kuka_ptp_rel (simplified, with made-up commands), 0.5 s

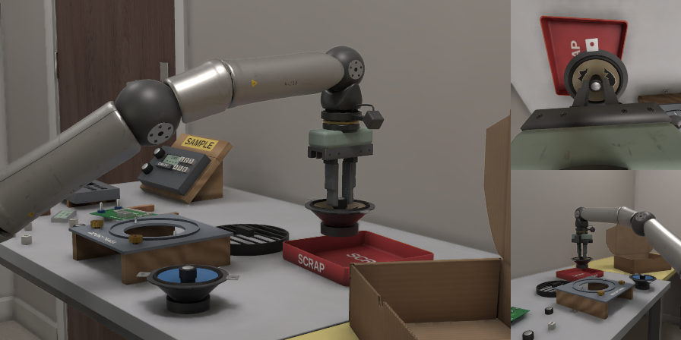R joints 34 53 49 43 -37 94 -93, 674 -199 123, 0 0 -100, -100 0 0, 25. Torso joints 361. Camera -320 -1270 408, 60 79 -16, 80 -60 0

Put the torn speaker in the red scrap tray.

PTP_REL {A1 3.13, A2 1.02, A3 1.94, A4 7.85, A5 -1.75, A6 -6.17, A7 2.82}
GRIP(0.2)
